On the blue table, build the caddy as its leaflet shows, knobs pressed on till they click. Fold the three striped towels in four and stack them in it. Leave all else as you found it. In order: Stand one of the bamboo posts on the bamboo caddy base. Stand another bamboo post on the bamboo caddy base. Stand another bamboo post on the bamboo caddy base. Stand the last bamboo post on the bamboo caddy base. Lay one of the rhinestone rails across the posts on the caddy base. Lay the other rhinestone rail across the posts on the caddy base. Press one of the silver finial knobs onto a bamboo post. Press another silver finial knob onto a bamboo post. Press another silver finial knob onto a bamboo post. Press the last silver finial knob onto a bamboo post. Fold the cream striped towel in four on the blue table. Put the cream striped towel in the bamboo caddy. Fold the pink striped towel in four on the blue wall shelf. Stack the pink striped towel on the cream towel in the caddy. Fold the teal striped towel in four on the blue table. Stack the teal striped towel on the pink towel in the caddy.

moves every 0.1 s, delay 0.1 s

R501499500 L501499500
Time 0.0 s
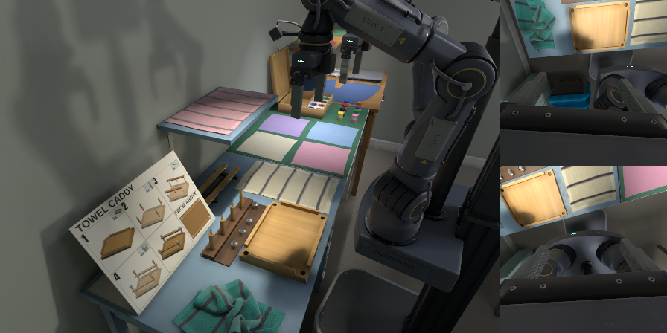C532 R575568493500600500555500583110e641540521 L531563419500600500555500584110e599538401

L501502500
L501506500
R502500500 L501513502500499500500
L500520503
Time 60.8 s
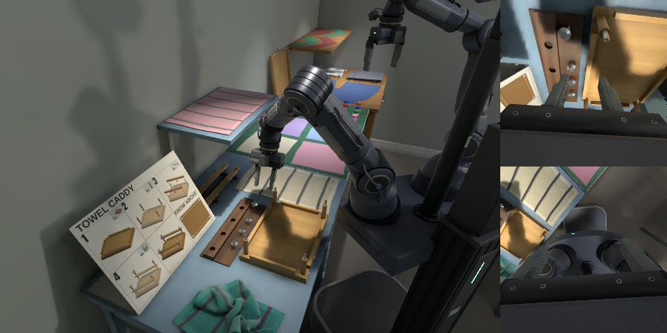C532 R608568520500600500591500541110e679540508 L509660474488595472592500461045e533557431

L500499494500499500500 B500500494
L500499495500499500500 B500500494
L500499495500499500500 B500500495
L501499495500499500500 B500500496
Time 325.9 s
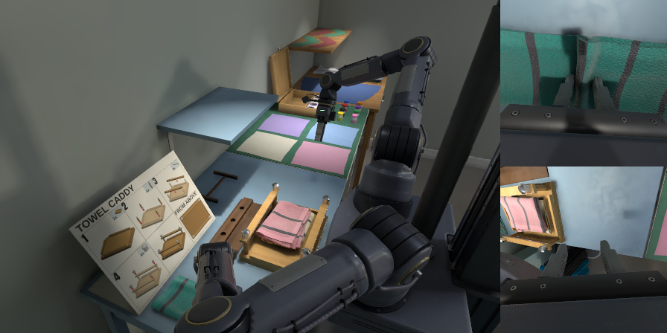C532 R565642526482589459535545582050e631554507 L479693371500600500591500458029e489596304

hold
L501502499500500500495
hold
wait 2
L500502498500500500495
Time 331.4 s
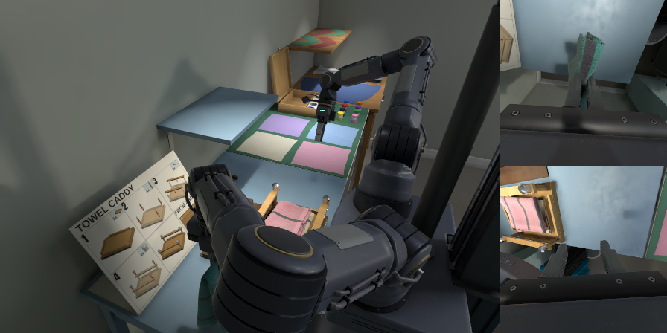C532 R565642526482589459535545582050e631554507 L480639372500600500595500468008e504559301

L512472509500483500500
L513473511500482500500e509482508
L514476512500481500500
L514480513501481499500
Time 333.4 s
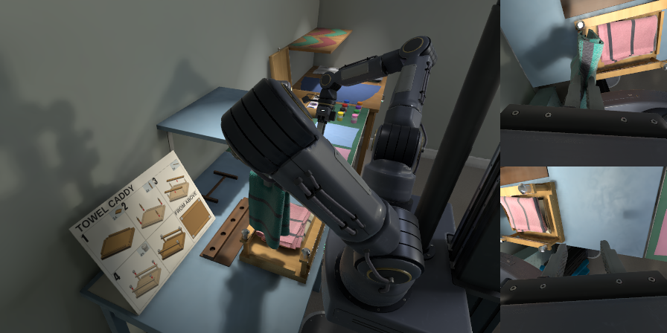C532 R565641526482589459535545582050e631554507 L511613416500600499564501577008e504537341

L517499532501492500500
L518500533500492500500e495507538
L519500537500492500500e496509542
L519500539501493500500
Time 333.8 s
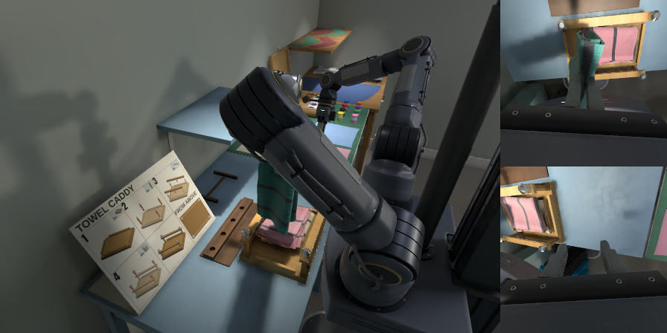C532 R565641526482589459535545582050e631554506 L519613430500600499554501584008e502538356

L520500540501494500500
L520501539501494500500
L520501539501494500500e509510542
L520501538500495500500e511512541
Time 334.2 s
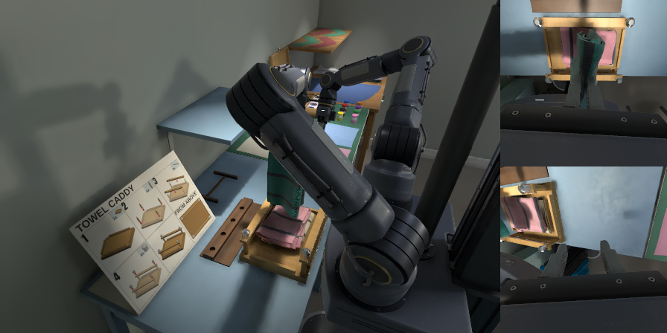C532 R565641526482589459535545582050e631554506 L527613448500600500546500589008e504541375

L518502536500496500500e513511539
L517502533501497500500e514510534
L515501529e514510530
L514502528e514512528
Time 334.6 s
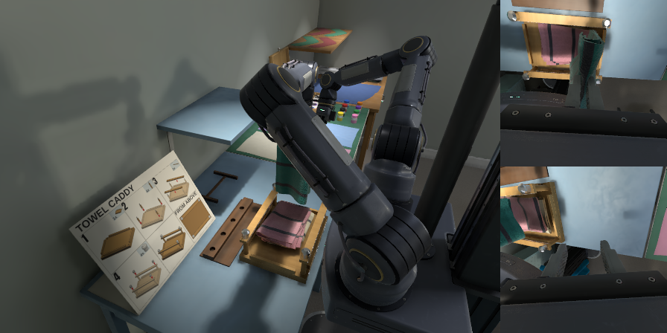C532 R565641526482589459535545582050e631554506 L534614464500600499541500591008e509546391

L512505527e514512527
L512509526e515513527
L512511524e515514526
L512513523e514516524
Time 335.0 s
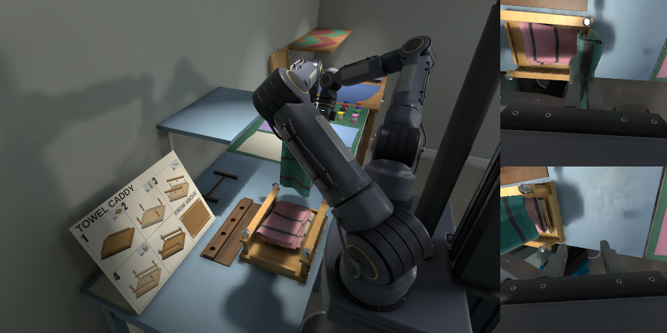C532 R565641526482589459535545582050e631554506 L540617477500600500541500591008e515551403

L510513520
L508511516
L505506509
L502502502500499500500
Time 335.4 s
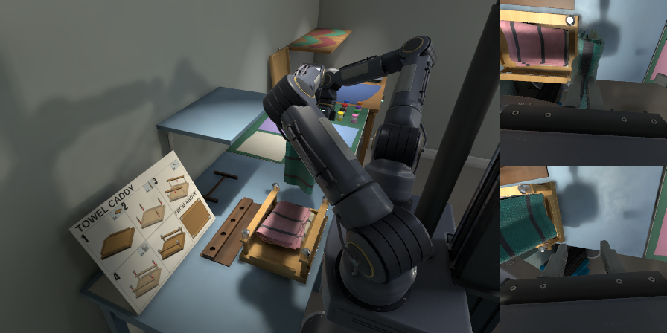C532 R565641526482589459535545582050e631554506 L544623486500600500541500591008e520557412

L500499499
hold
L501499499500499501500
hold
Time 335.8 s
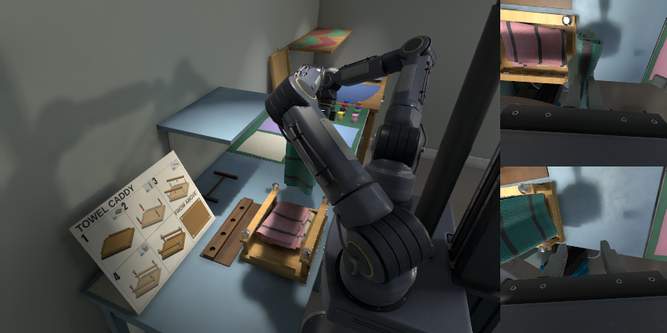C532 R565641526482589459535545582050e631554506 L544623487500600500541500591008e521558412

L502501501
L502503503
L502503503
hold
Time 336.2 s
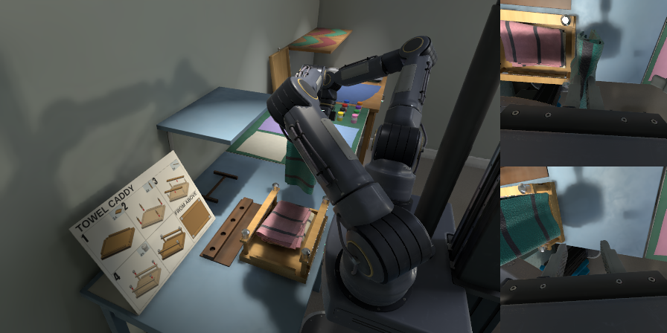C532 R565641526482589459535545582050e631554506 L544624488500600500541501591008e522559414

L501499499501499500500
hold
L500498498
hold
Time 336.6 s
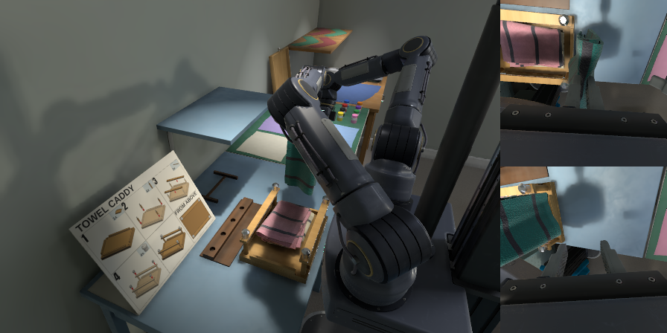C532 R565641526482589459535545582050e631554506 L545624489500600500541500591008e522559414

hold
hold
L501499498500499500500
hold
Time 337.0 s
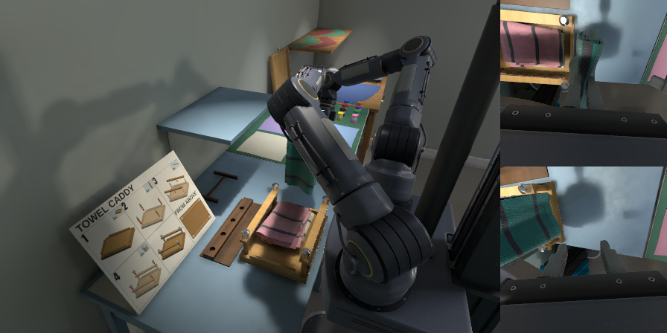C532 R565641526482589459535545582050e631554506 L545624489500600500541500591008e522559414

hold
L500499499
hold
hold
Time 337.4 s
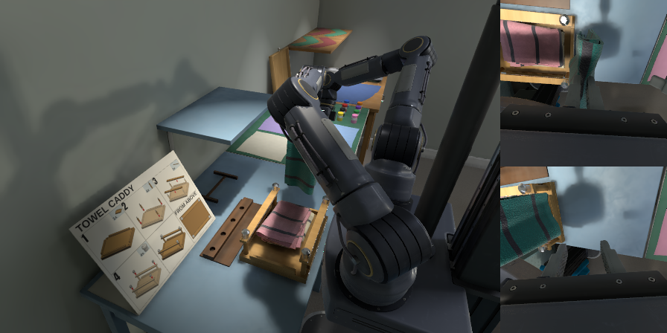C532 R565641526482589459535545582050e631554506 L545624489500600500540500592008e522559414

hold
hold
hold
hold
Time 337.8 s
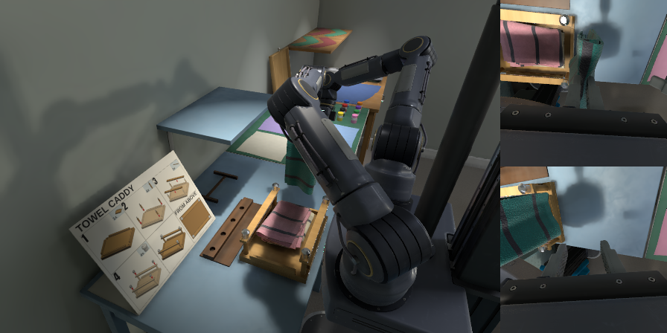C532 R565641526482589459535545582050e631554506 L545624489500600500540500592008e522559414

hold
hold
hold
hold
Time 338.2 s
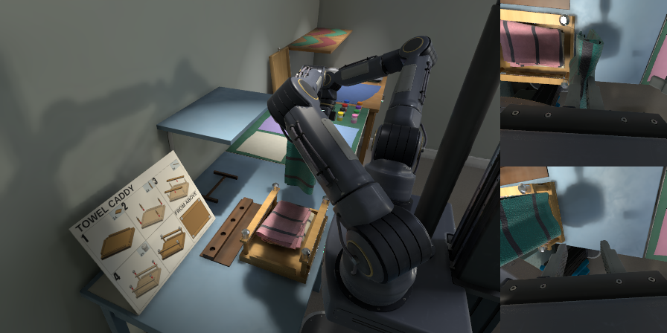C532 R565641526482589459535545582050e631554506 L545624489500600500540500592008e522559414

hold
hold
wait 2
L500504498
L500510498
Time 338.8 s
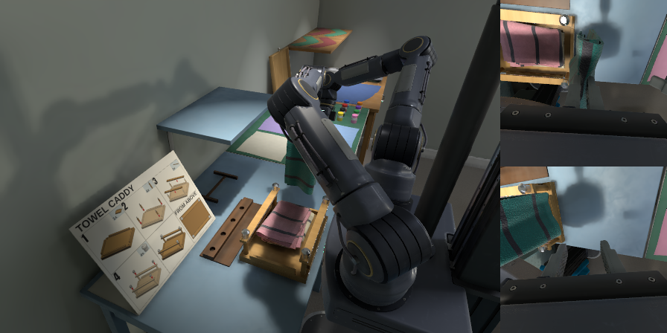C532 R565641526482589459535545582050e631554506 L545624489500600500540500592008e522559414

L500516498
L500519497
L499518497
L498514496
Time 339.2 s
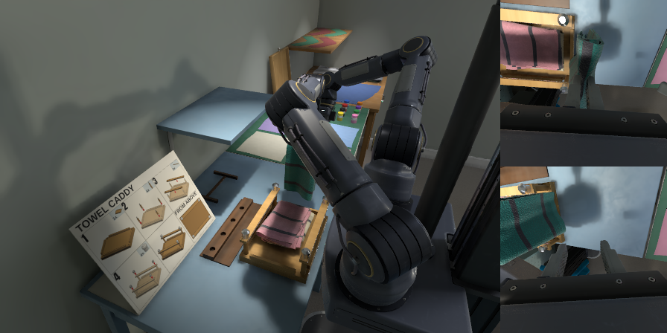C532 R565641526482589459535545582050e631554506 L544632488500600500540500592008e521561414

L498510493
L497506489501499499500e489501494
L494503484e485498489
L492502482502499499500e485495486
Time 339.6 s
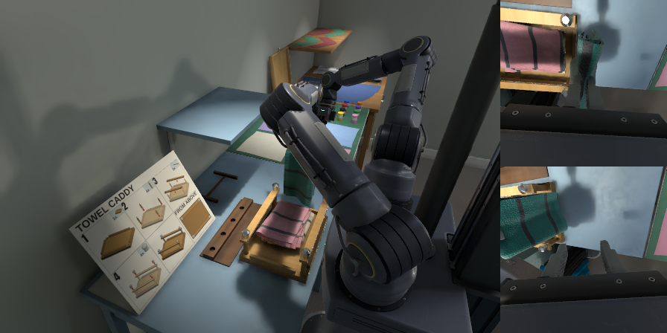C532 R565641526482589459535545582050e631554506 L543636485500600501540499592008e518561413

L493502481e485494484
L493502481502500499500
L493502482503500498500
L493503481504499498500
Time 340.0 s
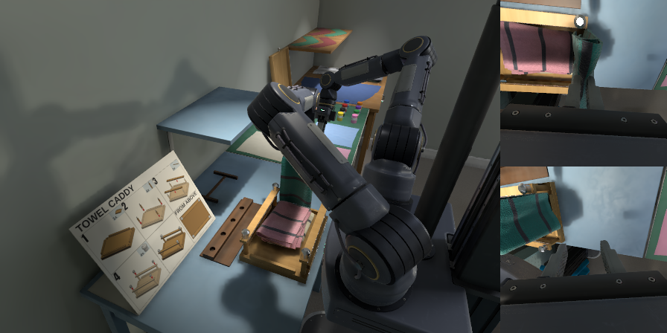C532 R565641526482589459535545582050e631554506 L539637478502600503540496591008e511559406

L493502482505499498500
L493503482505500498500
L493504483505500498500
L493505483506500497500
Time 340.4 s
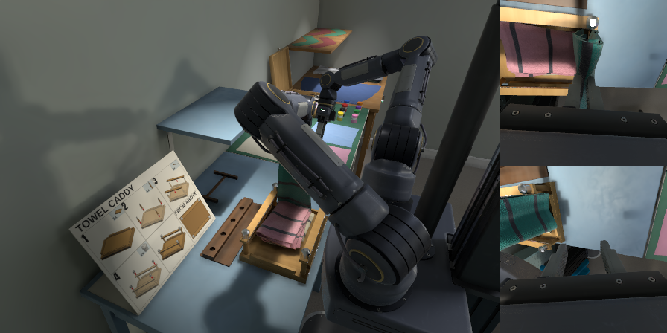C532 R565641526482589459535545582050e631554506 L536639470504599510540489591008e505556397

L493507483506500497500
L493508483507500497500
L493510484507499497500e485503480
L494512484507499496500
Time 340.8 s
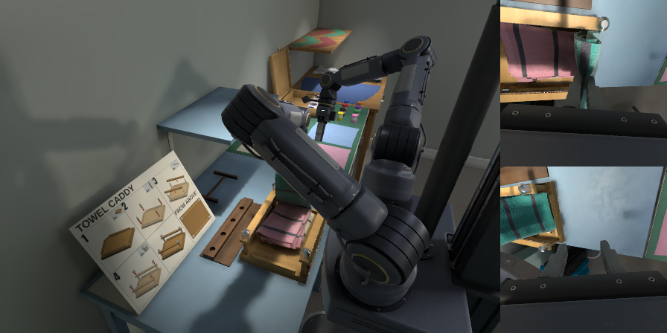C532 R565641526482589458535545582050e631554506 L533643463508598519539480590008e499554388

L494513484508500496500
L493513484508500497500
L494512485508500497500
L494513485508500496500
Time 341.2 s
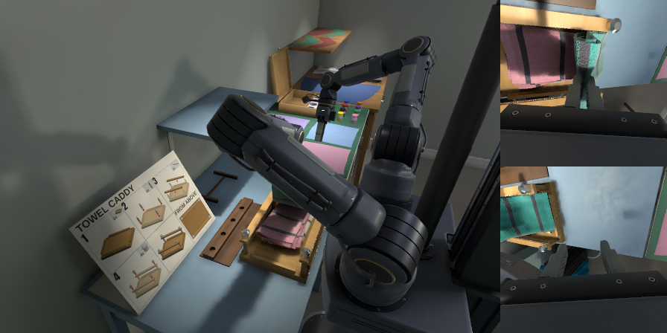C532 R565641526482589459535545582050e631554506 L530648457512595529538468587008e493555379

L494513485508500496500
L494512484509500496500
L494512484509500496500
L494512484510500496500e490509479
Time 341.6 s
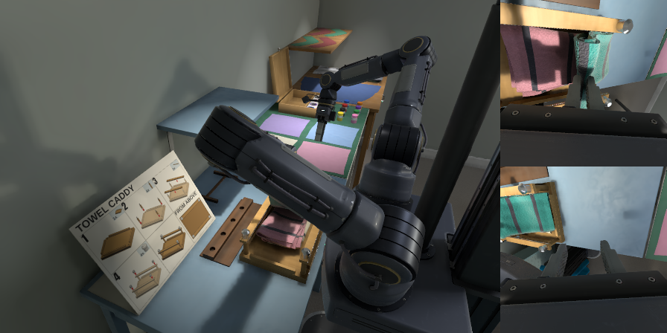C532 R565641526482589458535545582050e631554506 L528654451518590540536456582008e489557370

L494512485510500496500e490510479
L494512485509500496500e492509481
L494512485508500496500e493509483
L494510485508500497500e493509483
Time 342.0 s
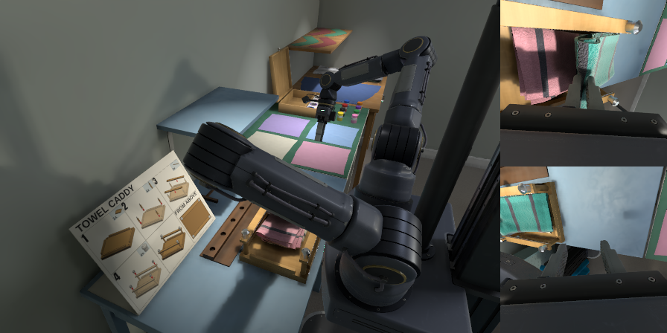C532 R565642526482589459535545582050e631554506 L525660445523583551533444576008e485561362

L494510485508500497500
L495510485507500497500
L495510485506500497500
L494510485506500497500
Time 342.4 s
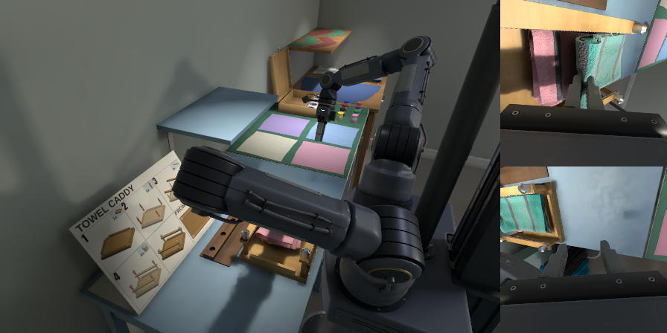C532 R565641526482589459535545582050e631554507 L523665439526576559531435570008e482567353

L494510485507500497500
L494509486506500498500
L495508487505500498500
L495507489504500498500
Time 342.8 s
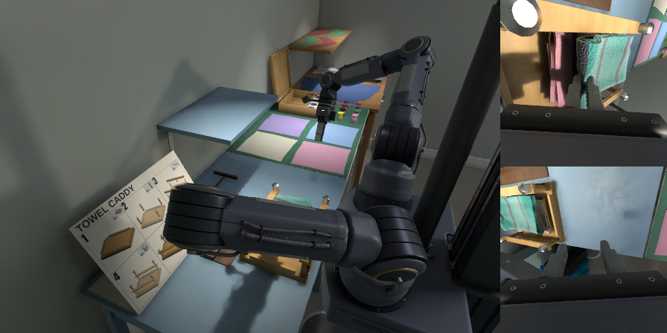C532 R565641526482589459535545582050e631554507 L520669433529570565529429564008e479576342

L497505492503500498500
L498503494503500499500
hold
hold
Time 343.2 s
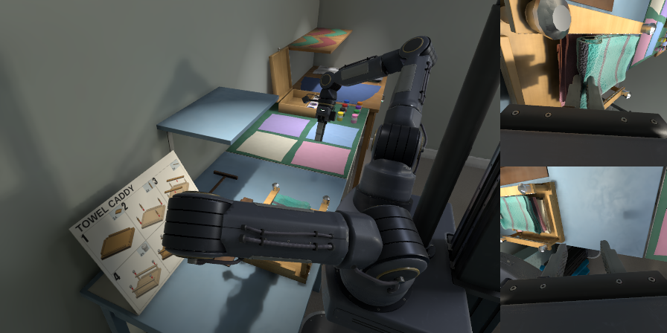C532 R565642526482589459535545582050e631554507 L518671430530567568527426561008e479577339

hold
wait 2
L503500497
L505500496
hold
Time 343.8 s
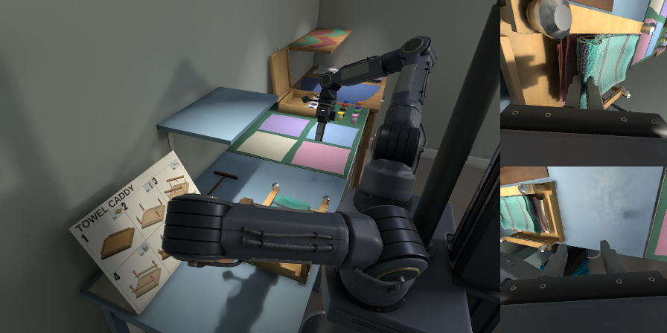C532 R565641526482589459535545582050e631554507 L519671430530567568527426561008e479579337

hold
hold
hold
L501499498500500500508
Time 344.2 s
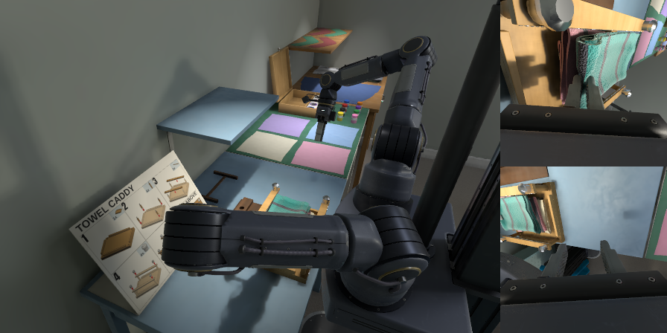C532 R565641526482589459535545582050e631554507 L520671429530567568527426561008e478580336

hold
L501499499500500500510
hold
L501498499501500500508
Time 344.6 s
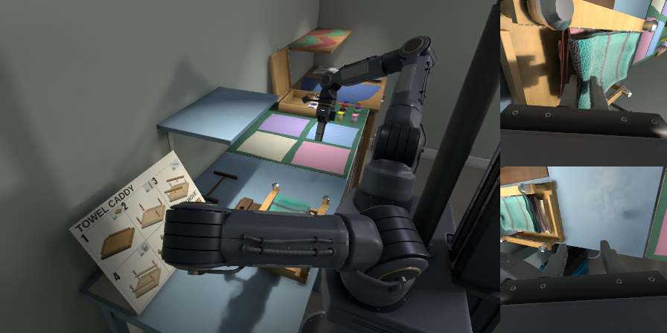C532 R565641526482589459535545582050e631554507 L520671429530567567527426562018e479580336

L501497499
L500497498500500500505
L498493495
L497489491500500500504
